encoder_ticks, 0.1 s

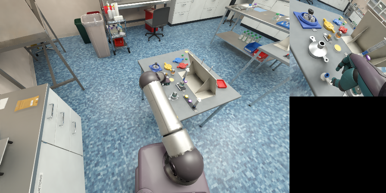R joints -20 76 -35 64 7 22 55, 732 -53 946, 0 1 -100, 71 -70 0, 11, tips 15 29 124, 15 66 125, 6 43 73, -10 40 65, -21 39 59. Torso joints 871. Base. Camera 18 152 1748, 59 -2 -80, -4 -100 0
1825,2914,1650,2782,2125,2295,2678,11,15,29,124,15,66,125,6,43,73,-10,40,65,-21,39,59,871,0,0,2048

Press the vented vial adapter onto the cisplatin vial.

1814,2934,1635,2749,2131,2326,2707,17,15,24,124,15,69,126,6,43,74,-10,40,66,-21,39,60,871,0,0,2048
